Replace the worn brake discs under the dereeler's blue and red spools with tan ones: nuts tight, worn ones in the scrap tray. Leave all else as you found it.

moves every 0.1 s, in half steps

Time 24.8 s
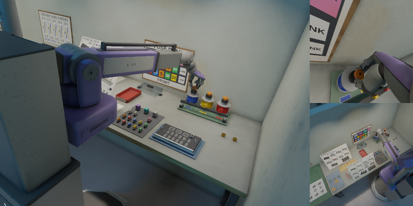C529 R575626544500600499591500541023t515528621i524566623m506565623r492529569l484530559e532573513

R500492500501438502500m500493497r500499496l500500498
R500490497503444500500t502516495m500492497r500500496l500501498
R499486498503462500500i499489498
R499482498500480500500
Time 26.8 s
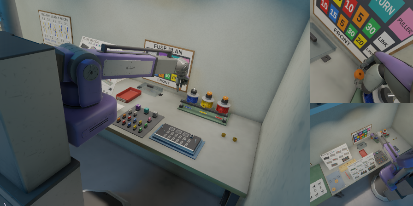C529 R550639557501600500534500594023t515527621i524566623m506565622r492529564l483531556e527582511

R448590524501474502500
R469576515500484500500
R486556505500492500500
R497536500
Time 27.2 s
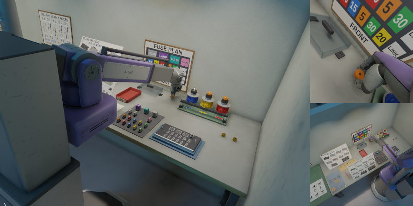C529 R544654560501600500524500597022t515527622i524566623m507565623r492529564l483531556e524596514

R499524498t502514496i498490498m500495498
R499512498t501511496i499491498m500496498
hold
hold
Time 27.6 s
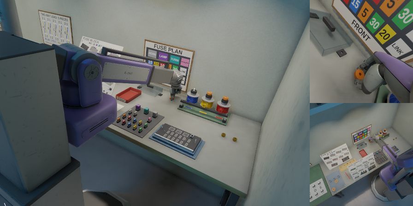C529 R544656560500600500524500597023t514527621i524565623m507565622r492529564l483531556e524599515

Rt502512497i498492498
Rt502509498i499494499m500497499r500500499
Rt501503500i500498500m500499500
Rt499500500i501500500m500501500r499500500
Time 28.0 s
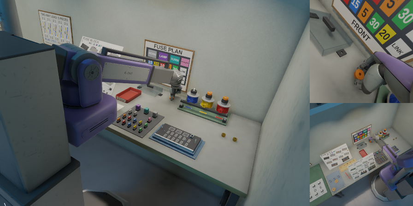C529 R544656560500600500524500597024t515526622i525566623m507565623r492529564l483531556e524599514

Rt500499500i500501500r499500500
Rm500501500r500500499
Rt500499500i499501500m500501500r500500499
Rt500497500i500503500m500503500
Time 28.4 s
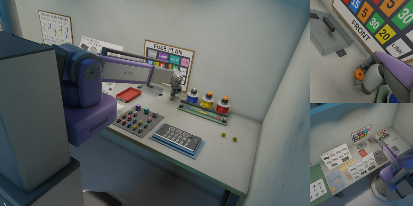C529 R544656560500600500524500597027t514524622i524567623m507567623r492529564l483531556e524599515

Rt500493500i500508500m500508500r500500503l500500502
Rt500491500i500511499m500511500l500500508
Rt501489500i499512499m500513500r499501509l500500510
Rt501489500i499512499m500512500l500501510
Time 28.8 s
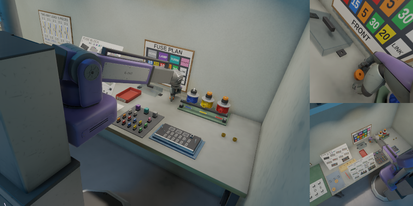C529 R544656560500600500524500597050t515514622i524579624m507579623r492529571l482531564e524599515

Rt501488500i500511499m500512500
Rt500488500i500511499m500511500r500501503
Rt500488500i500511498m500511500r500501503
Rt500488500i500510498m500511500l500501502
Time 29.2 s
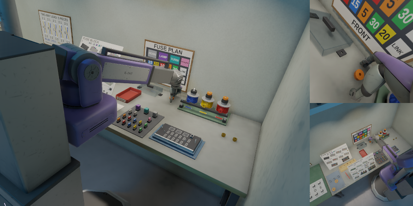C529 R544656560500600500524500597078t515500622i524593622m507593623r491531577l482532568e524599515

Rt500491500i500509498m500510500r500501502l500501502
Rt500495500
Rt500499500
Rl500500501
hold
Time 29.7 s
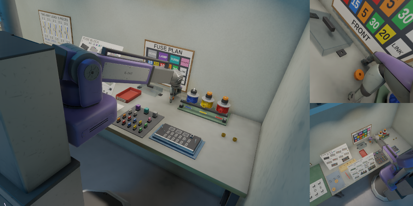C529 R544656560500600500524500597092t515494622i524600620m507601623r491532578l482532570e524599515

R500494497l500500501
R500478497
R503456498500502500500
R511428492500512500500
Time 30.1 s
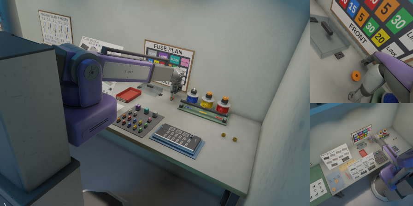C529 R544650560500600500525500597092t515494622i524600620m507601623r491532578l482532570e524595514

R526408484500524500500
R551402472500546500500
R575404460500566500500
R588406455500578500500
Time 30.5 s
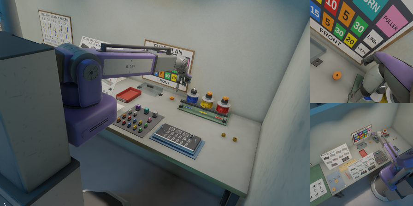C529 R557630553499600500559500581092t515494622i524600620m507602623r491532578l482532570e526578511

R590412454500580500500
R586426455499576498500
R573446461499566498500
R547484477499544498500
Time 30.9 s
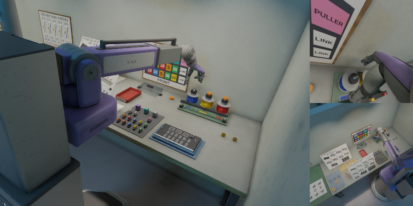C529 R573616545499600501591501541092t515494622i524600620m507602623r491532578l482532570e531565512

R524518488498522497500
R508522494498508497500
hold
R499500498
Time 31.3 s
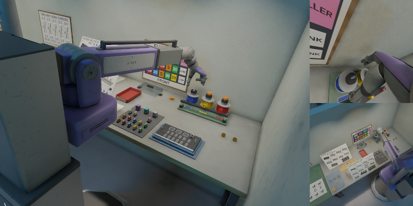C529 R575619544500600500593500536092t515494622i524600620m507602623r491532578l482532570e533568513

hold
hold
R500518500
R500540500
R499560498
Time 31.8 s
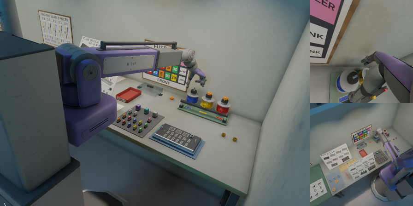C529 R575624544500600500593500536092t515494622i524600620m507602623r491532578l482532570e533571514

R499570498
R499568498
R499558498
R499540498
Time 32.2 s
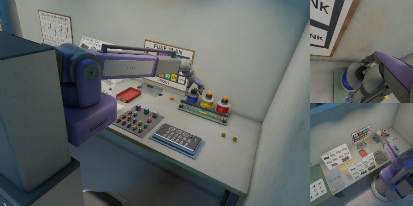C529 R575638544500600500593500536092t515494622i524600620m507602623r491532578l482532570e533584514

R499524498
R499512498
hold
hold
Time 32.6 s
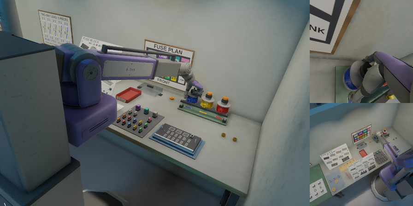C529 R575642544500600500593500536092t515494622i524601620m507602623r491532578l482532570e533587514

Rr500500499
Rt500501500i500498500m499498500
Rt500505500i500496501m499495500
Ri500497501m500495500
Rt500505500i500500501m500495500
Rt500505500i500505499m500495500
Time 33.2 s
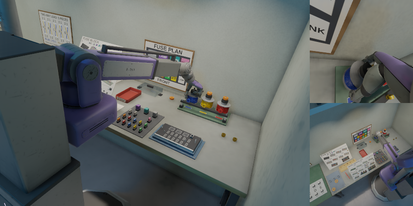C529 R575642544500600500593500536084t515498622i524599621m506596623r491532578l482532570e533587514

Rt500505500m500495500
Rt500504500i500503499m500495500
Rt500504500m500495500
Rt500503500m500495500
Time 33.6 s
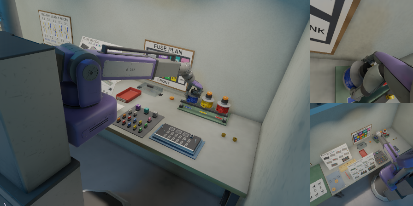C529 R575642544500600500593500536078t515503622i524603619m506590623r491532578l482532570e533587514

Rt500503500m500495500
Rt500503500m500499500
hold
Rt500506500i500496501m500495500
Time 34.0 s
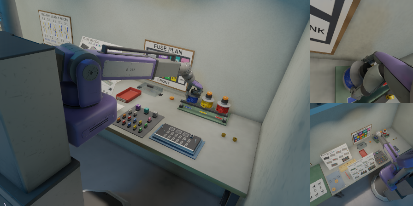C529 R575642544500600500593500536075t516506622i524603619m506589623r491532578l482532570e533587514

Rt501525497i499486503m500484498r500499496l501499498
Rt503543490i499478504m500475495l502499496
Rt503547487i499478503m499472494r500499496
Rt504549484i498477502m499468491r500499496l502500496
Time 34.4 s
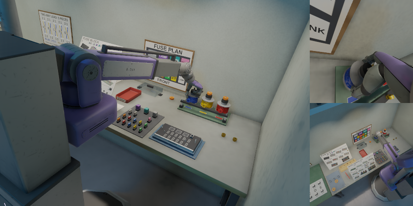C529 R575642544500600500593500536067t516508622i525595622m506587623r492531575l483531567e533587514

Rt504550483m500469492r500499496l501499496
R500496497t504551482r500499496l501499496
R500480497t503551482r500499496l501499496
R499460498r500499496l501500496
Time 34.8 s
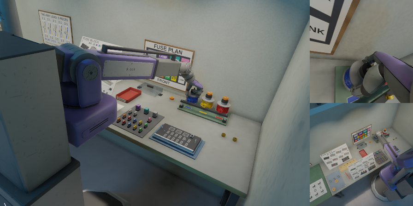C529 R575641544500600500593500536067t516508623i525594622m506586623r492530571l483530562e533586514

R499440498r500499496
R499432498r500499496l500500498
R500428497r500500496l500500498
R499430498r500500496
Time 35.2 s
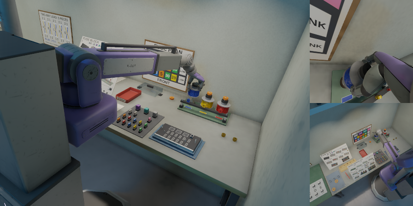C529 R575628544500600500593500536067t516508623i524593622m506586623r492529567l483530558e532574513

R499432498
R499430498r500500497l500501500
R496426498501498502500
R485430496501492502500
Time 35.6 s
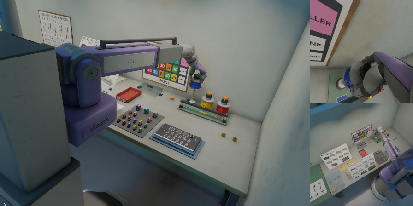C529 R575613544500600500593500536067t516508623i524593622m506586623r492529565l483531556e532562513

R451470493500476500500
R413518490500460500500
R394556488500452500500
R395574490502450499500
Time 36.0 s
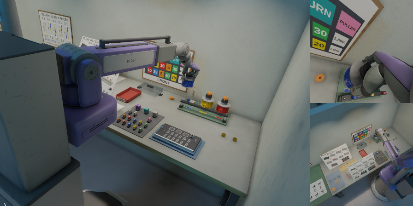C529 R562613543500600500584500555067t516508623i524593622m506586623r492529565l483531556e521564506

R397582489501450502500
R397586489501450502500
R413588490501458502500
R433588491501468502500
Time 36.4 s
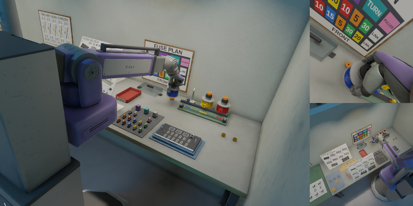C529 R539634541501600500556499583067t516508623i524593622m506586623r492529564l483531556e509579498

R459578494500480503500
R481562497
R494540499500498500500
R499524498
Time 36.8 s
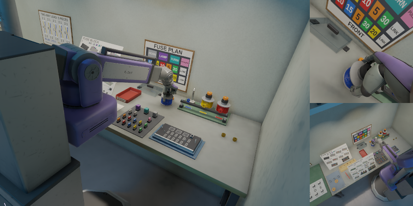C529 R533648541500600500549500587067t516508623i524593622m506586623r492529564l483531556e506590497

R500510497
hold
hold
R499498498t500540489i498485502m500477495
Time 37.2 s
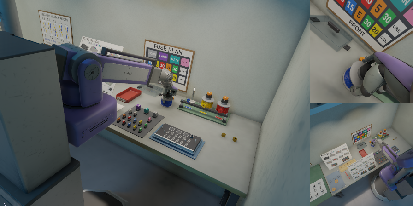C529 R533649541500600500549500587067t516508623i525593622m506586623r492529564l483531556e507592497

Rt500514499i499495501m500492499r500500499
Rt500499500i500499500m500501500r500501500
Ri500499500r499500500
Ri499500500m500501500r500500499
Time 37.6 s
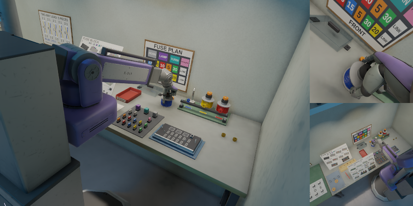C529 R533649541500600500549500587071t516504623i525595622m506587623r492529565l483531557e506592497

Rt500501500i500501500m500501500r500500499
Rt500499500i500503499m500503500
Rt500494499i500504499m500506500r500500503l500499504
Rt500491499i499505498m500509500r500499506l500500504
Rt499491499i499505498m500511500r499501509l500500509
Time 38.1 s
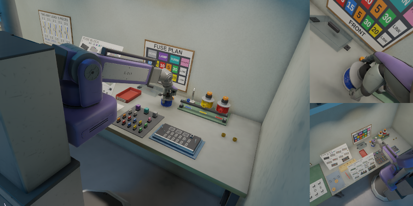C529 R533649541500600500549500587082t516499622i524599620m506593623r492529568l483531559e506592497

Rt499493500m500509500r499502507l500500505
Rt499497500i500501500m500505500r500501503l500501508
R500498500t500499500i500499501r500501504
R500484500r500501503l500501505
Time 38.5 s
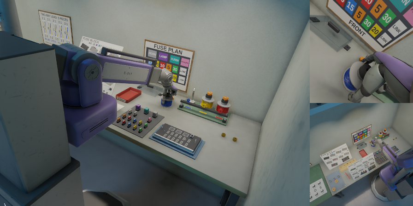C529 R533649541500600500549500587093t515493622i524602620m506602623r492530575l482531567e506592497

R502466499r500501503
R500448497l500501502
R499440498
R499446498
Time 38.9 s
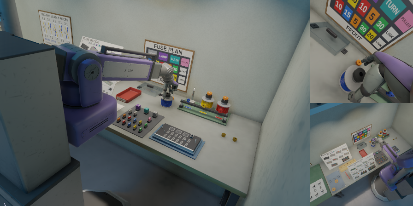C529 R533640541500600500549500587093t515493622i524601620m506602623r492531578l482532570e506584496

R502460499
R502478499
hold
hold
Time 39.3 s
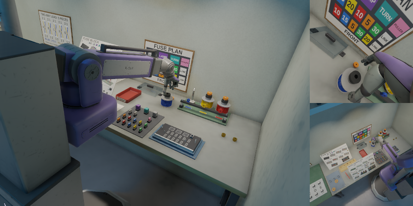C529 R533634541500600500549500587093t515493622i524601620m506602623r492531578l482532570e506579496

hold
Rm500499500
Rt500499500i498501500m499488501
Rt500498500i495502499m499460492
Rt500497500i493502499m499446477
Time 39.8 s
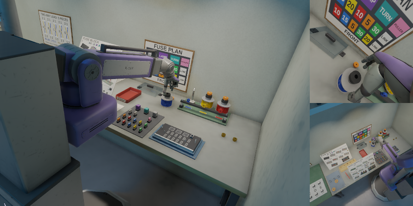C529 R533634541500600500549500587082t515492622i520602619m505576621r492531578l482532570e506579496

Ri494502499m501453470
Ri498501499m500474476
Ri498501500
Rm501495492
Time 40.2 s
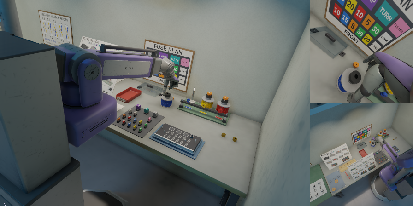C529 R533634541500600500549500587066t515490622i516604618m505539593r492531578l482532570e506579496

Rm501497493
R510496500502506503500t500504500i500497501
R526490506506516505500t500507500i500494502
R551482511510532508500t500510500i500491503
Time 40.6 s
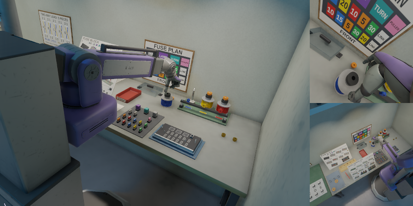C529 R537633542498600503556499583058t515495622i516600620m506537587r492531578l482532570e508579497

R576476515516548509500t500510500i500491503
R598472515521562512500t500510496i499491500
R613468512523572516500t500512489i499490493
R616468505523574516500t500510487i500489487
